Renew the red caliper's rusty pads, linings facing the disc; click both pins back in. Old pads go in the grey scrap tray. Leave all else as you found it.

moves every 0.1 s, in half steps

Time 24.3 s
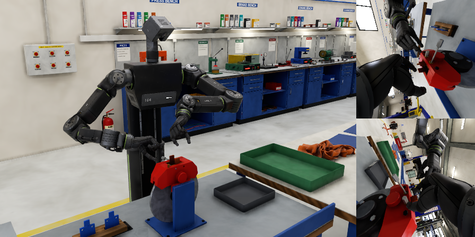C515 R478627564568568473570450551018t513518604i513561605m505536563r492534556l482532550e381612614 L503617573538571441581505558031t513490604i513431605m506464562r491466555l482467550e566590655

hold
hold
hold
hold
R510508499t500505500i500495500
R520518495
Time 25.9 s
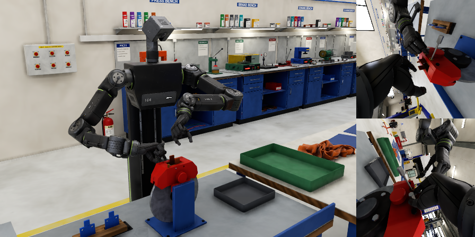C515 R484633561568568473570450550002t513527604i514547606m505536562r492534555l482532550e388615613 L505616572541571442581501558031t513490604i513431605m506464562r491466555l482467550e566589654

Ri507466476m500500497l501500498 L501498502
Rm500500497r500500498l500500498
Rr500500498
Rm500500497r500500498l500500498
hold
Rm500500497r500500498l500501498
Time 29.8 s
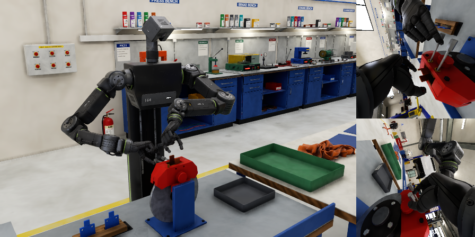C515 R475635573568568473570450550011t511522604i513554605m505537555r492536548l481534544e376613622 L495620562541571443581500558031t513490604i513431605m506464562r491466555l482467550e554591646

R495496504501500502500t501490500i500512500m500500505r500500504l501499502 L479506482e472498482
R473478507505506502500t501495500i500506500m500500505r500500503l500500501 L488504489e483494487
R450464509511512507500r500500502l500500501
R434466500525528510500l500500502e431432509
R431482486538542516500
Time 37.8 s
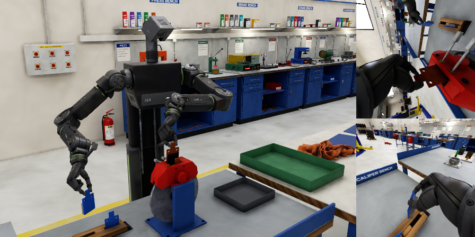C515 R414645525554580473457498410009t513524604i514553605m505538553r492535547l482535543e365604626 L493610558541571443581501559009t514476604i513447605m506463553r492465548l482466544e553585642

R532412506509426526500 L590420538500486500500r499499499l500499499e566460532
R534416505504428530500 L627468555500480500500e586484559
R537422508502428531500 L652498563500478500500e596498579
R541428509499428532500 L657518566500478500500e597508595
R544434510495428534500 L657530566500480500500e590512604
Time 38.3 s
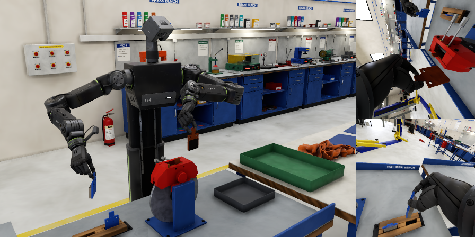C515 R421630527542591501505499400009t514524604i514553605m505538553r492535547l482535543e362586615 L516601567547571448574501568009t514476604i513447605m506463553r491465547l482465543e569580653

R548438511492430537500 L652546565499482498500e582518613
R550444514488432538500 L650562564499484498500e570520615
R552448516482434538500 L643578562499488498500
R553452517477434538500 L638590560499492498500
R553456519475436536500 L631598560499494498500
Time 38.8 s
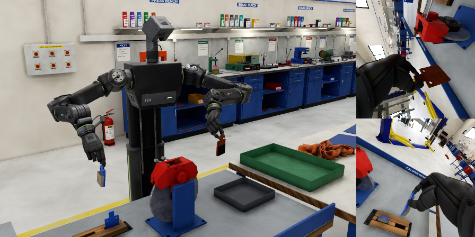C515 R430619529515599506551498414009t514524604i514553605m505538553r492535547l482535543e369586607 L546614579553570452566501575009t514476604i513447605m506463553r491465547l482465543e583584677

R556458521471436538500 L629602559
R557462522468438535500 L627602559499496498500
R557466524463440534500 L626604557499496498500
R558468526459440529500 L626604557499496498500
R559470528458440525500 L626604557499496498500
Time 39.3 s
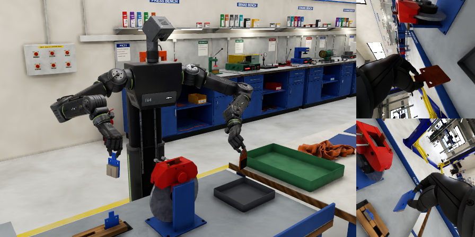C515 R441612532491598484583498444009t514524604i514553605m505538553r492535547l482535543e374587603 L572635590555569453564501577009t514476604i513447605m506463553r491465547l482465543e588588696

R559472530455440522500 L621598555499496498500
R557476531454442518500 L611590550
R560480532452442515500 L594576543499498498500
R560482532451442511500 L575560537499498498500
R563484535450440507500 L552542526499498498500
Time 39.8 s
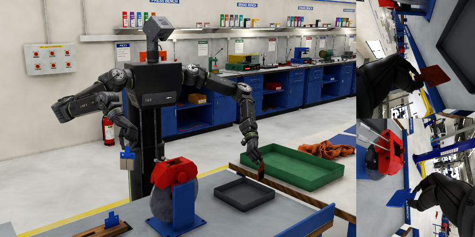C515 R453608537493586450599498483009t515524604i514553605m505538553r492535547l482535543e374587602 L594653599556569454563501578009t514476604i513447605m506463553r491465547l482465543e587589704

R566486536450440503500 L529524515
R572488541453438500500
R579492542458436496500
R591494548471434495500 L499498503
R607496556491432499500
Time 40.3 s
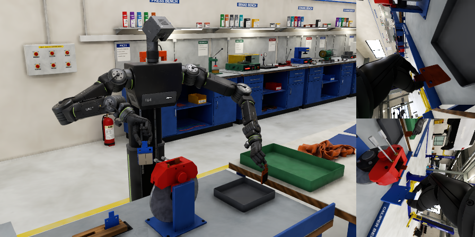C515 R469605544520567428596500527009t515524604i514553605m505538553r492535547l482535543e375590603 L597656601557568454563500578009t514476604i513447605m506463553r491465547l482465543e587590704

R612498560511438507500
R607500558528450513500
R590500551534464520500
R568500542533478520500
R543498532524486515500
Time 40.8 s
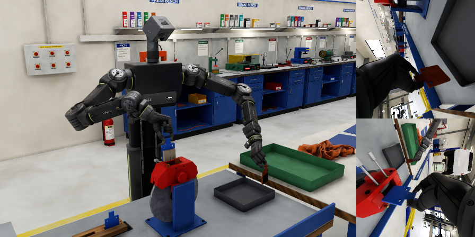C515 R490606555535578449583501556009t515524604i514553605m505538553r492535547l482535543e394593593 L598656601557568454563500578009t514476604i513447605m506463553r491465547l482465543e587590704

R521498518 Lt499483494r500499500
hold
R499498504503500501500
hold
hold
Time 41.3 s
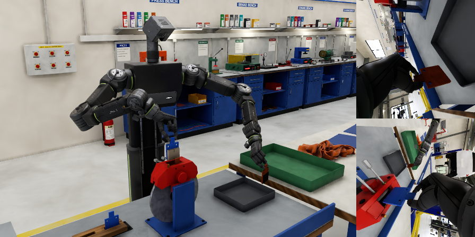C515 R493607557533583455581500559009t515524604i514553605m505538553r492535547l482535543e398593591 L597656601557568454563500578008t512476604i514447605m506463553r491464547l482465543e587590704

Lt502483495
hold
hold
hold
R496498501
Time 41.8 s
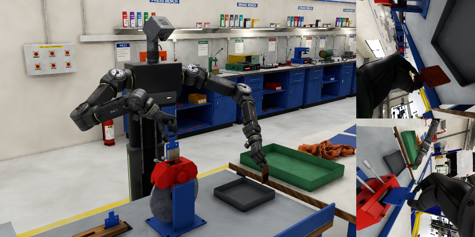C515 R493607557533583455581500559009t515524604i514553605m505538553r492535547l482535543e398593591 L598656601557568454563500578009t512476604i514447605m506463553r491464547l482465543e587590704

R494498500 L494498502
L494498500
hold
Lt503483494
hold
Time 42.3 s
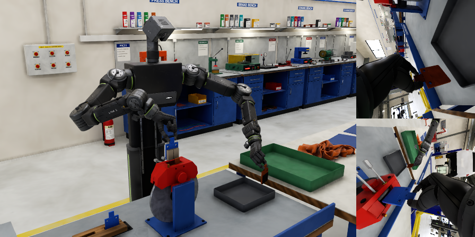C515 R492607557533583455581500559009t515524604i514553605m505538553r492535547l482535543e398593591 L597656601557568454563500578009t513476604i514447605m506463553r491464547l482465543e587591704

hold
R497500503
R498504505
R498508505
R496512508t499516495r500501500
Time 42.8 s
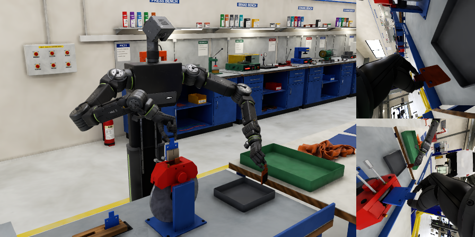C515 R492607557533583455581500559009t515524604i514553605m505538553r492535547l482535543e397593592 L597656601557568454563500578008t514475604i513447605m506463553r491464547l482465543e587591704

R496512506
R496514506
R497512503
R497512503
R496512506
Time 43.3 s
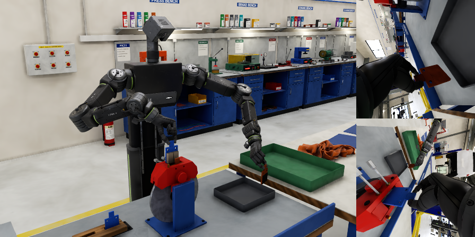C515 R492610557533583455581500559009t513524604i514553605m505538553r492536547l482535543e397594592 L597656601557568454563500578008t514475604i513447605m506463553r491464547l482465543e587591704

R494510508
R493512509t503516495
R491512510
R492512507
R497496499t506515495
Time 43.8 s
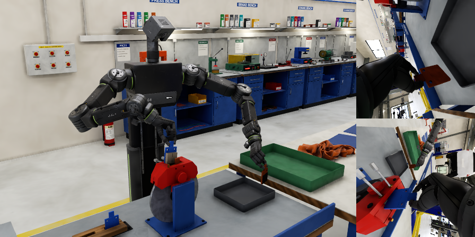C515 R491612559533583454581500559008t511525603i514554605m505538553r492536547l482535543e395595593 L597656601557568454563500578008t514475604i513447605m506463553r491464547l482465543e587591704

R497494497
hold
hold
hold
hold
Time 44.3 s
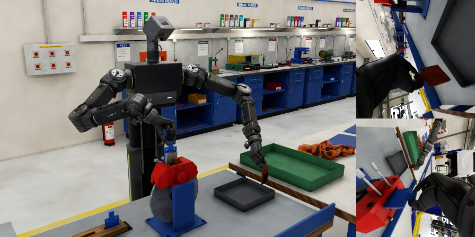C515 R491611559533583455581500559008t513525604i514554605m505538553r492536547l482535543e395594593 L597656601557568454563500578008t514475604i513447605m506463553r491464547l482465543e587591704

R497494503
R497490503501500497500
R498486501502502495500 Lt500483494
R497484499506506492500
R497484499506506492500
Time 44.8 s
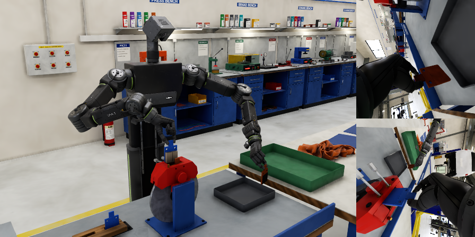C515 R491610559533583455581499558008t515525604i514554605m505538553r492536547l482535543e395594593 L597656601557568454563500578008t514475604i513447605m506463553r491464547l482465543e587591704

R497486499506506492500
R497490499504504494500
hold
Rt499515495
R499498503
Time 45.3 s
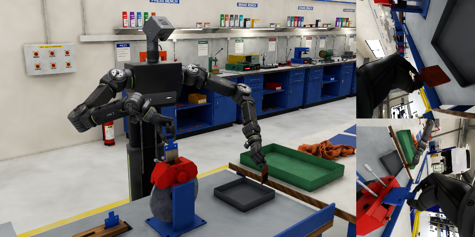C515 R491609558535583457583493555008t516525604i514554605m505538553r492536547l482535543e395595593 L597656601557568454563500578008t513475604i513446605m506463553r491464547l482465543e587591704

hold
hold
hold
hold
R499496498501496497500
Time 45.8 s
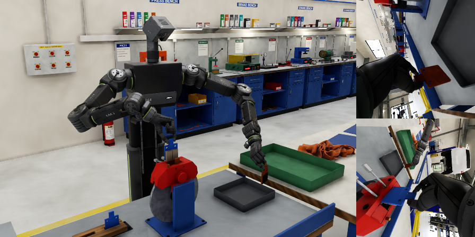C515 R491609558535583457583493555008t516525604i514554605m505538553r492536547l482535543e395595594 L597656601557568454563500578008t513475604i513446605m506463553r491464547l482465543e587591704

R500496494501492496500
R500496489502488495500
R500496487502486495500
R500500489502486495500
R500502489
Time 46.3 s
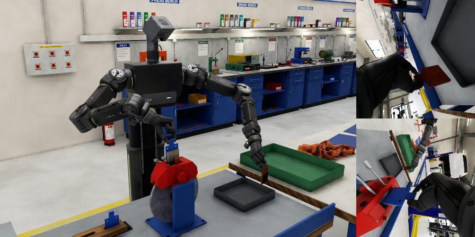C515 R492609556541583461578490561008t515525604i514554605m505538553r492536547l482535543e397595593 L597656601557568454563500578008t513475604i513446605m506463553r491464547l482465543e587591704

R498506494501494497500
R495508498
R494510500498498501500
R496510501497498503500t499515496
R499510504496500506500
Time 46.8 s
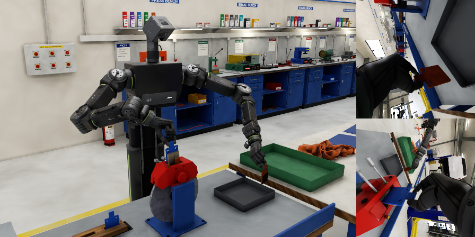C515 R492610555543582462576489564008t515525604i514554605m505538553r492536547l482535543e397596593 L597656601557568454563500578008t513475604i513446605m506463553r491464547l482465543e587591704

R501510508494500508500
R501508510
R498506513496500506500
R495506515
R493504515497500503500
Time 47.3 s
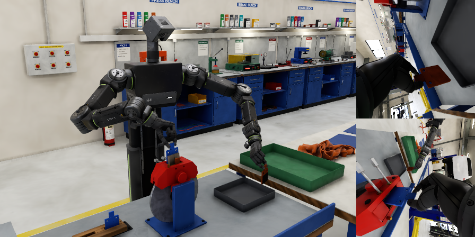C515 R492613556539583460577495564009t515524604i514553605m505538553r492536547l482535543e397596593 L597656601557568454563500578008t513475604i513446605m506463553r491464547l482465543e587591704

R495506515497500503500
R496508512497500503500
R497510510
R498510505499500503500
R499512503
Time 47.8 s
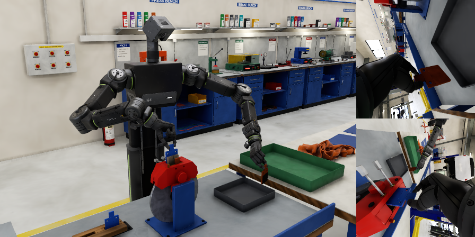C515 R492615558537583459577497564009t514524604i514553605m505538553r492536547l482535543e396596594 L597656601557568454563500578008t513475604i513446605m506463553r491464547l482465543e587591704

R499512503
R499512503
R499512503
R498512501
R498514501
